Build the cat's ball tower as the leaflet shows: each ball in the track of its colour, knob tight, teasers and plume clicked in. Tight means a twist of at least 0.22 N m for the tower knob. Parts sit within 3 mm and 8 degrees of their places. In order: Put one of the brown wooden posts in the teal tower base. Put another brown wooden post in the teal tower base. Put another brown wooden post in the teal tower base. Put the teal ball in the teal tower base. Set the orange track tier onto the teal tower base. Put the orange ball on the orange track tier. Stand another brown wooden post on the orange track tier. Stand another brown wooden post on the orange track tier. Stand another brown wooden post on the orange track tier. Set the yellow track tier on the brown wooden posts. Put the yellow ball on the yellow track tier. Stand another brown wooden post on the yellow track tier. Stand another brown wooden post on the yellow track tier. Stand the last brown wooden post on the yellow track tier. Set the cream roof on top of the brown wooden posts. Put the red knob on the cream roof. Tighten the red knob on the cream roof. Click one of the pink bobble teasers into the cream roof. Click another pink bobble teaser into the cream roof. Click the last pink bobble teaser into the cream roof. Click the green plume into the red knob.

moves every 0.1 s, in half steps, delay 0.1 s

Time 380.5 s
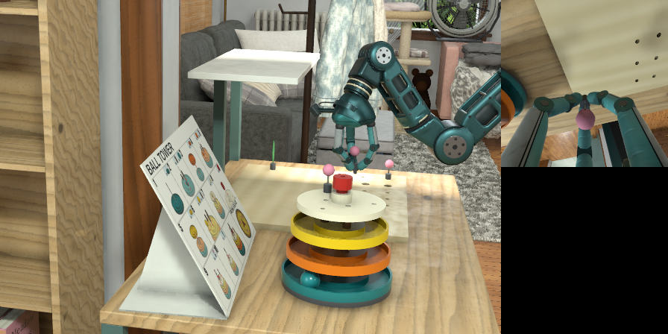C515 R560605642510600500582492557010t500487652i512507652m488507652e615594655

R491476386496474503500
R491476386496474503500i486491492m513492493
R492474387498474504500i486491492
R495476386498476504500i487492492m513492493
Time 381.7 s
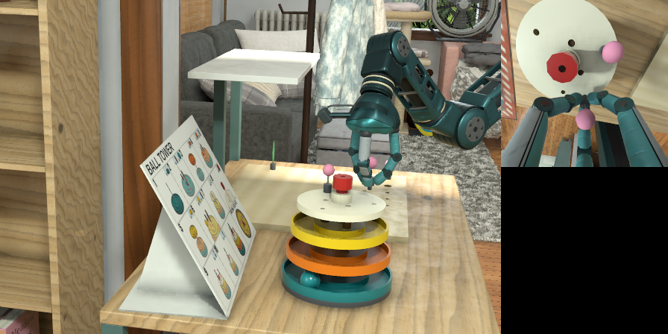C515 R558594575502600501543499590010t500487652i512507652m489507652e609576619

R503506456498490504500t500513493i483489489m516490490
R502504476t500509496i488492493m512493494
Ri488492493
Ri488492492m512492493
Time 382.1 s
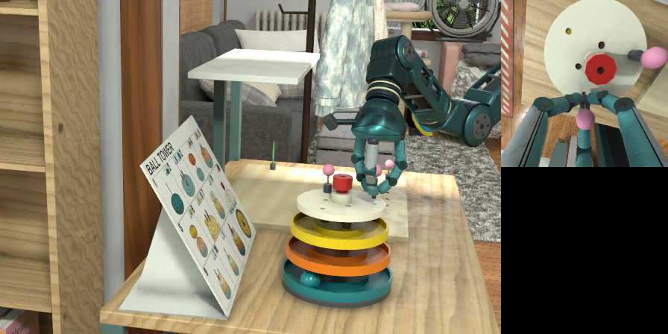C515 R558595567500600500538500593010t500487652i512507652m488507652e610574615

Rt500510495i488492493
hold
hold
R501504498501500498500
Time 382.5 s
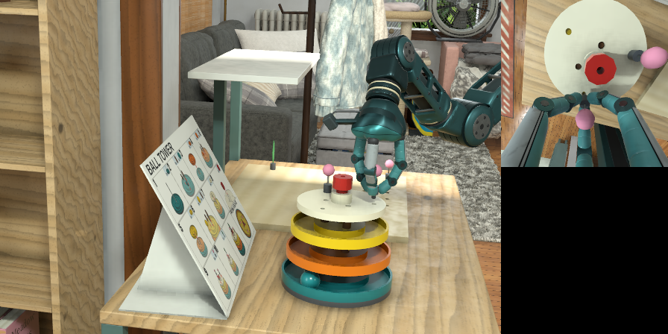C515 R558595567500600500538500593010t500487652i512507652m488507652e610574615

R502508496
R501510498503498499500
R500508500
R500504500i488492493m512492493
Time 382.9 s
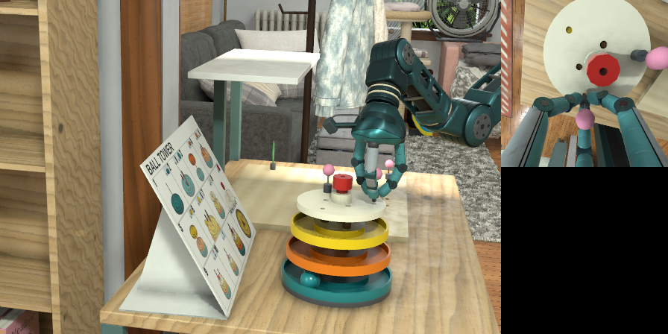C515 R558597567501600501537499593010t500487652i512507652m488507652e610574614

Ri488491493m512492493
Ri488491493m512492493
Ri488491493m512492493
Ri488491493m512492493
R502504501500502500500i488491493m512492493
R502508501i488491493m512492493
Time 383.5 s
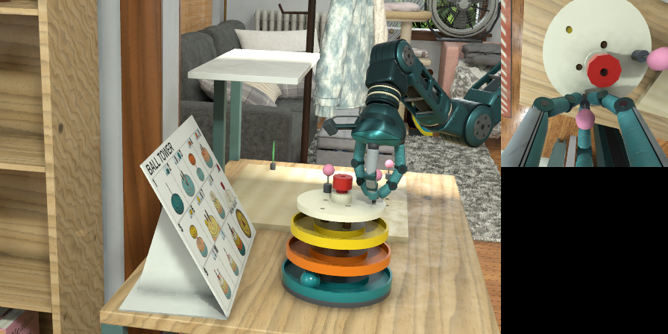C515 R558597567501600501537499593010t500487652i512507652m488507652e611574614

R500510500i488491493m512492493
R500510500i488491493m512492493
R499510502i488491493m512492493
R499508502i488491493m512492493
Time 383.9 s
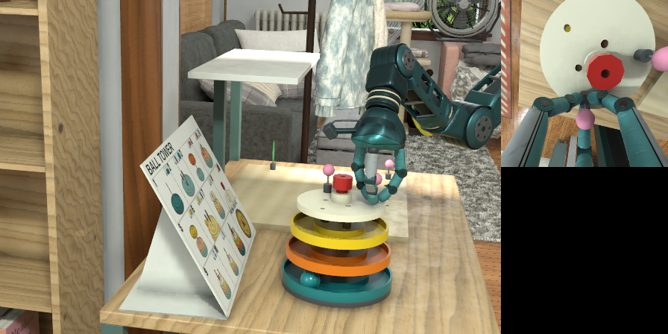C515 R559599567501600501538498593010t500487652i512507652m488507652e611575615

R500506500i488491493m512492493
R500506500i488491493m512492493
Rt500511494i486490491m514491491
Rt500513493i484489490m516490490
Rt500514493i483488489m517489489
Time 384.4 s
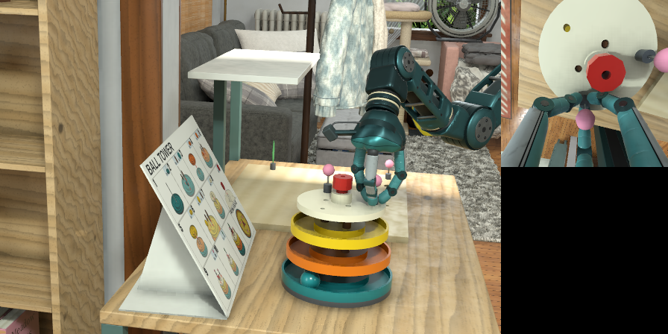C515 R559600567501600501538499593010t500487652i512507652m488507652e611576615

Ri483488489m517489489
Ri483488489m517489489
R500500500i483488489m517489489
R500496500i483488489m517489489
Rt500512494i485490491m514490491
Rt500510495i488491493m512492493
Ri488491493m512492493
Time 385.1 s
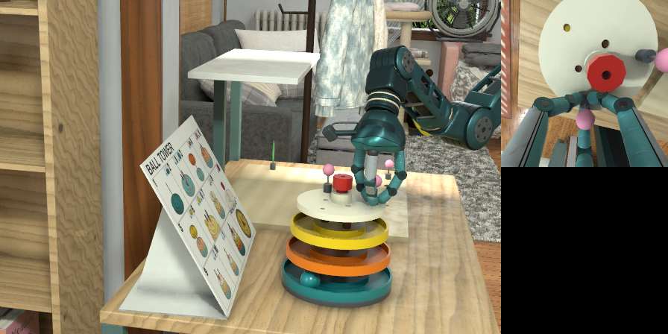C515 R559600567501600501538498593010t500487652i512507652m488507652e611576615

Rt500511494i486490491m514491491
Rt500509495i489492493m511492493
Rt500503499i496497498m504497498
R499498502t500499500i501500500m499500500
Rt500499500i501501500m499501500
Rt500498500i502501500m499501500
R500500500t500498500i502501500m498501500
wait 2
R502492501t500493500i506503500m494503500
R500482500t500492500i507504500m493504500
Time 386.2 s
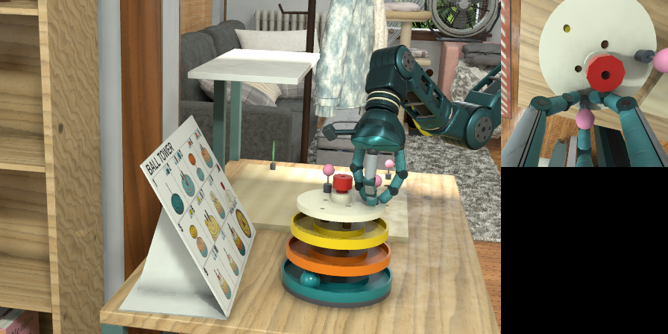C515 R558600567501600501538499593018t500483652i515509653m485509653e611575615

R500466500t500493500
R500456500
R500450500
R500452504498502499500
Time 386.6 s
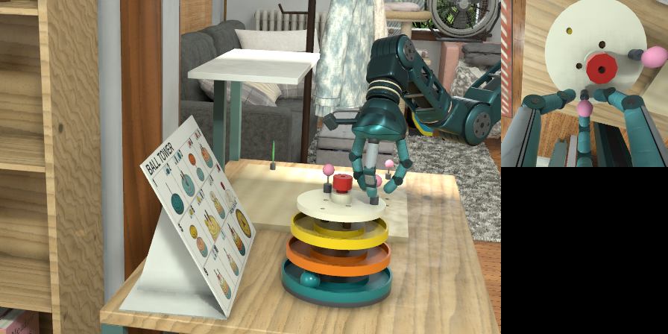C515 R558594567501600501538499593033t500475653i522512653m479512653e610572614

R499462527496508500500
R499474554495516502500
R500490577495522502500
R500502593496524500500
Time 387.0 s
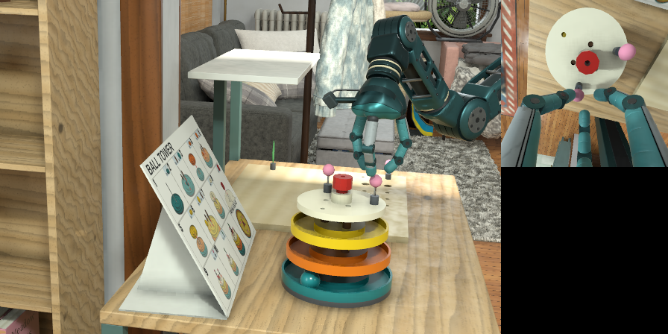C515 R558586572500600498543501590034t500475653i522513653m478513653e608571616

R503516604496524498500
R508524608497526496500
R510530609499526497500
R509530611499526497500
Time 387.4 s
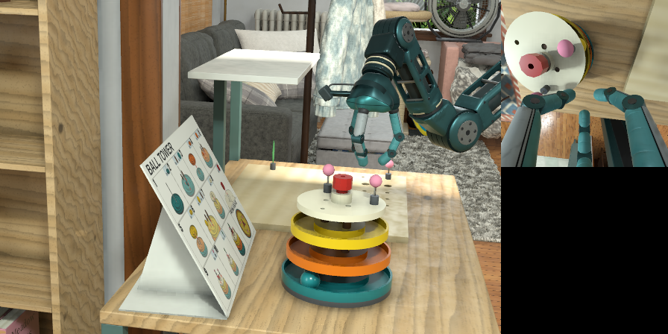C515 R559588592500600495558504581034t500475653i522513653m478513653e609581627

R511532610501524498500
R513532611501526498500
R514532610501526498500
R517532609500526500500
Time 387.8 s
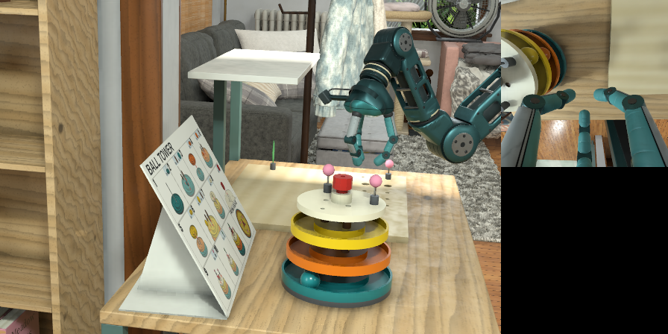C515 R561594615500600494572504569034t500475653i522513653m478513653e613590641

R518532607500524500500
R519530608503524499500t500499500
R521528609503524499500
R524526608503526499500
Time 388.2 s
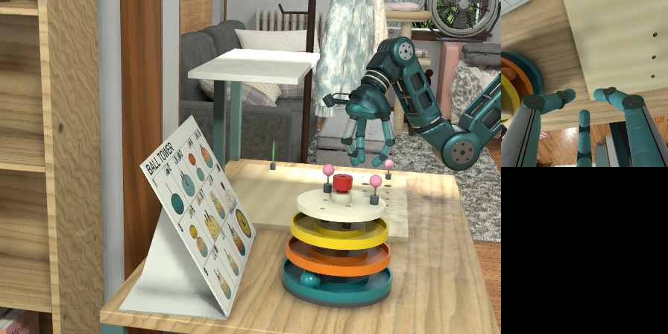C515 R564601637499600494583504555034t500475653i522513653m478513653e619597653

R527526607504526497500
R528526608504526497500
R531526607504526497500
R532522606504526497500m499500500
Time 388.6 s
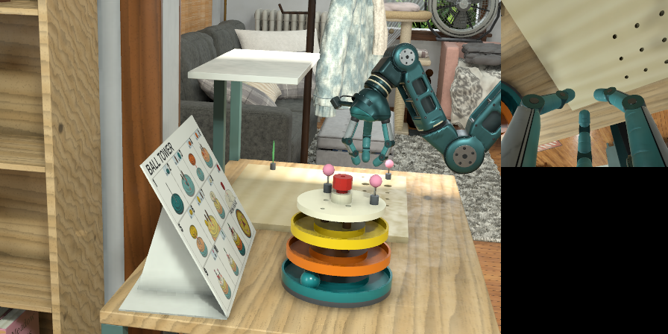C515 R570606660499600496592503539034t500474653i522513653m478513653e626601663

R534522606504526497500
R536522607504526497500
R537522606504526497500
R539520605504526497500
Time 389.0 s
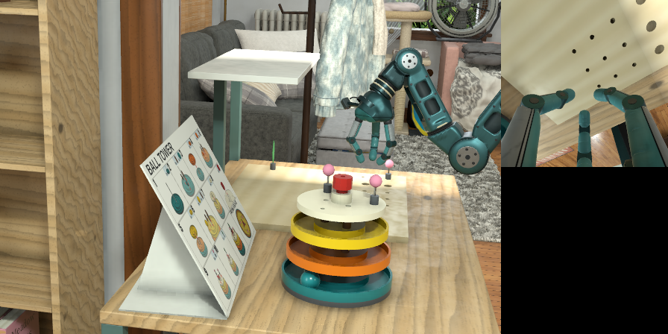C515 R576611682500600497598501521035t500474653i522513653m478513653e633604671

R539520605505526496500
R542518604506526497500
R542518604505526498500
R545520603504528500500
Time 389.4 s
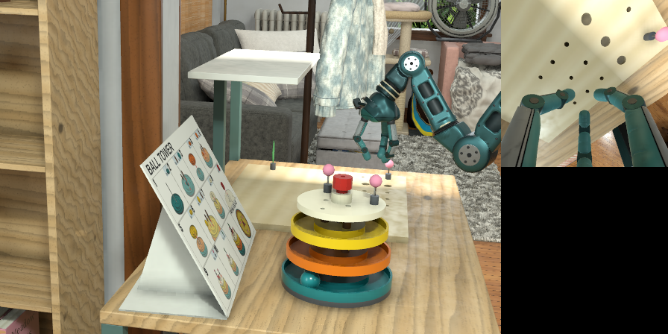C515 R585615704501600500600499502035t500474653i522513653m477513653e639605678

R545522603504528500500
R544524600505528498500
R540526591504528500500
R536530581504526502500
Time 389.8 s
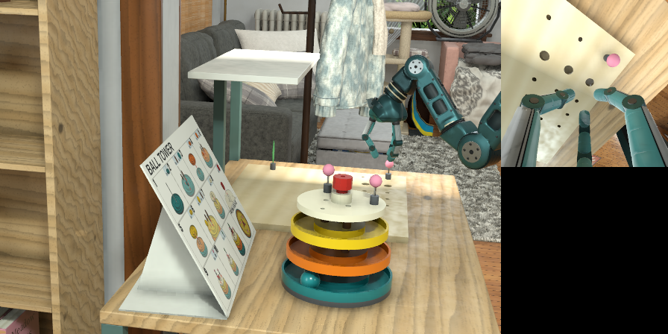C515 R594620725502600501598498483035t500474653i522513653m477513653e644605684

R527534564502522501500
R518538548499518502500
R509536530499514502500
R503532515497510501500
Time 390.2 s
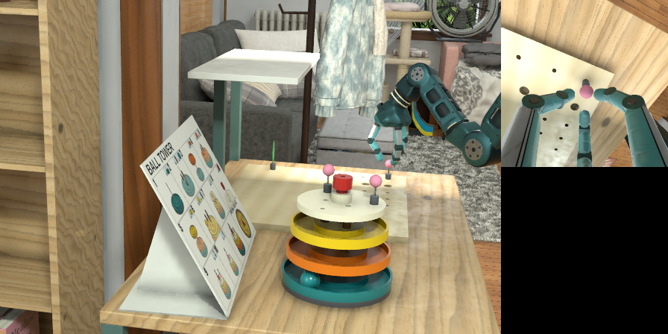C515 R599626740501600501594499467035t500474653i522513653m477513653e647604688

R500518504
hold
hold
hold
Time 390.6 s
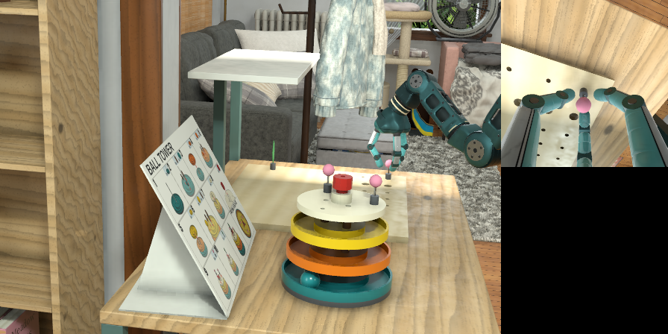C515 R600631741501600500593499462035t500474653i522513653m477513653e648605687

R498512499501500503500
R497524496
R499530497
R501526498t500503500i497498500m503498500
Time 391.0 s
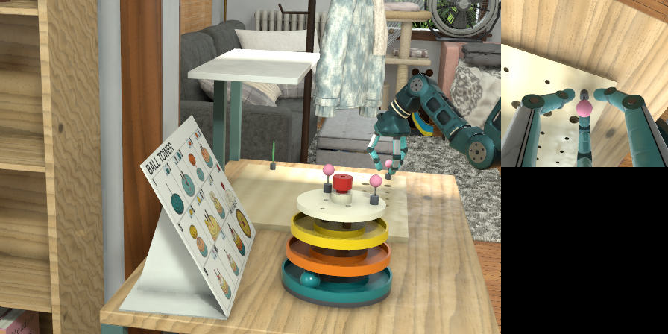C515 R599634741500600500593500462035t500474653i522513653m477513653e649606686

R500520500t500505500i495497500m505497500
R500514500t500505500
Rt500505500i495497500m505497500
Rt500505500i495497500m505497500
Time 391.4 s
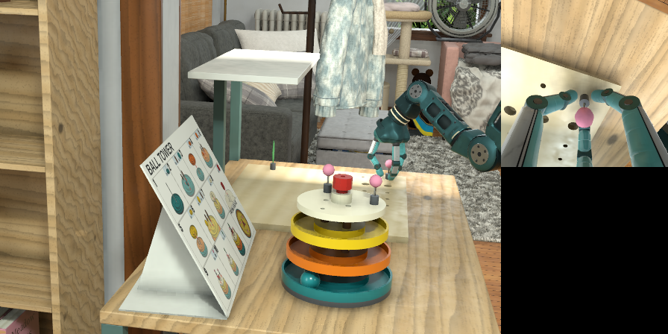C515 R600638741500600500593500462025t500479653i518510653m482511653e650606685

Rt500505500i495497500m505497500
Rt500505500i495497500m505497500
Rt500505500i495497500m505497500
Rt500503500i497498500m505497500
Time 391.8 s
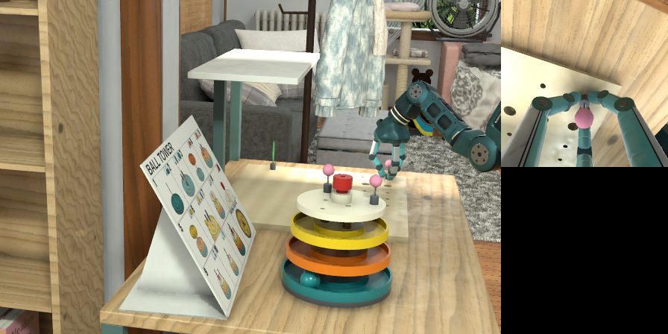C515 R599638741500600500593500462014t500485653i513507653m487508653e650606684

Rt500505497i492496495m508496495
Rt500511494i485492490m514492490
Rt500515491i480488486m520489486
Ri481489488
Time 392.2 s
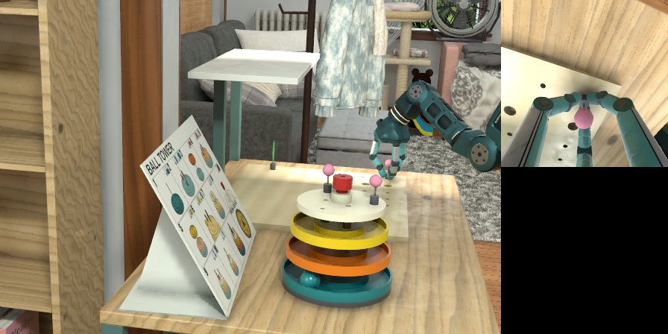C515 R599638741500600500593500462010t500486652i511506652m488507652e650606684

Rm518489488
hold
hold
R500492500
R500482500
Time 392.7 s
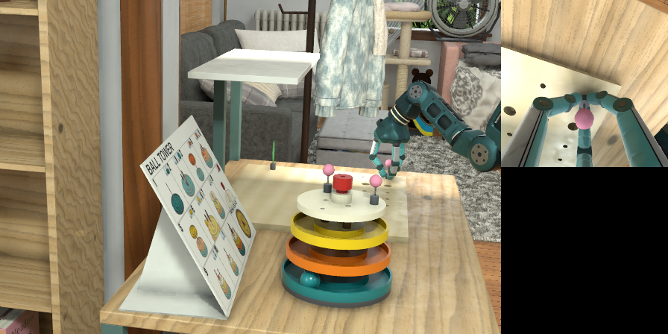C515 R600638741500600500593500462010t500487652i511506652m489507652e650606684

R500468500
R497460496
R487458477500496500500
R474460455500490500500
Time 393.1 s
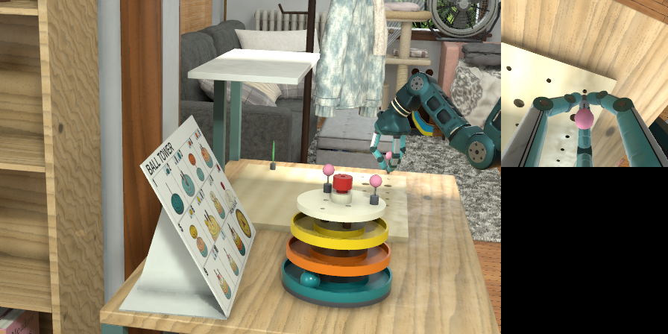C515 R599631741499600501593501463010t500487652i511506652m489507652e649606686

R461460429503484499500
R455458415503482499500
R453460405500480500500
R453462405500480500500
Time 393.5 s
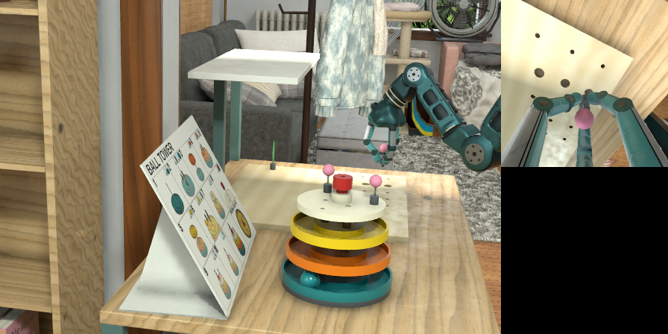C515 R591622726500600502596501473010t500487652i511506652m489507652e645606683

R453464402500478500500
R451464401499478502500
R451466401499478502500
R451468401499478502500
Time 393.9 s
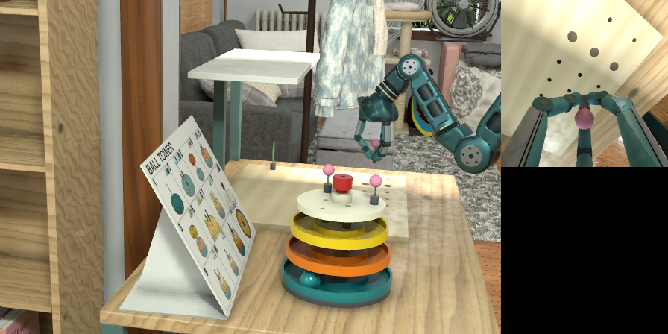C515 R582615705499600503599502488010t500487652i511506652m489507652e639605677

R452468399497478501500
R453468400497476501500
R453468402497476501500
R453470402499476502500
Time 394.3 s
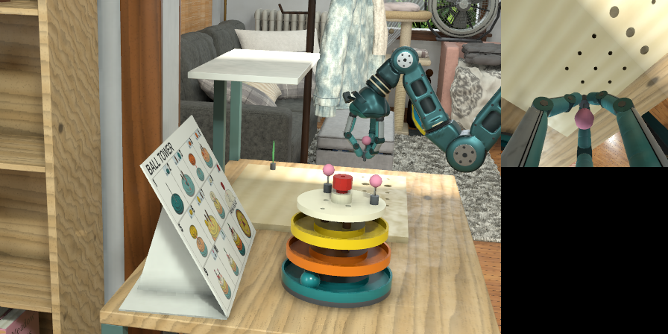C515 R572608685498600502600502505010t500487652i511506652m489507652e631603671

R453470400500476500500
R454468399500476500500
R453468400498476499500
R453468400498476499500
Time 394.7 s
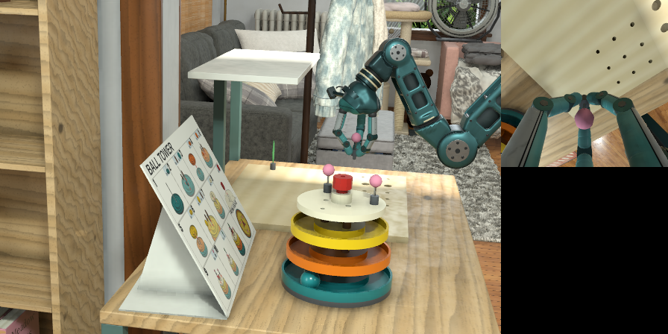C515 R562602664497600502598502522010t500487652i511506652m489507652e621598663

R454468399497476501500
R456468400499476502500
R456468400500478500500
R456468400498478499500
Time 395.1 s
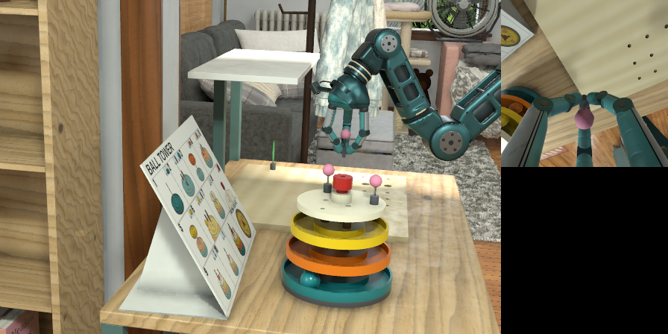C515 R553595643498600501592502538010t500487652i511506652m489507652e612591653

R457468398498480499500
R459466399498480499500
R460466397498480499500
R460470397498480499500
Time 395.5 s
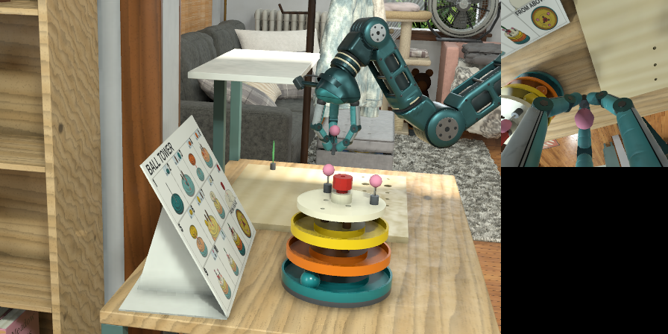C515 R544589622499600501586500551010t500487652i511506652m489507652e604581642

R463474396498482499500
R464476393499482497500
R469482393501484498500
R473486393501484498500
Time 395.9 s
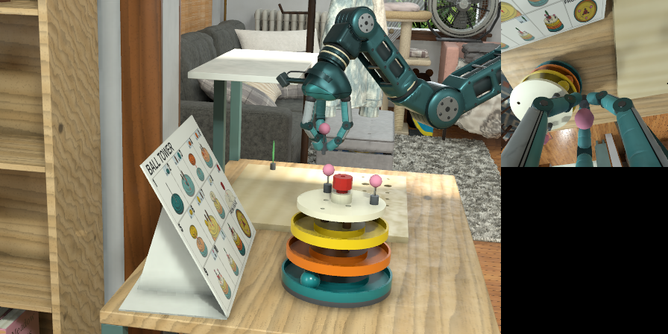C515 R537583600502600501578498562010t500487652i511506652m489507652e599568630

R479494398498484499500
R485500406498486499500
R489506406499488502500
R495508404499488502500
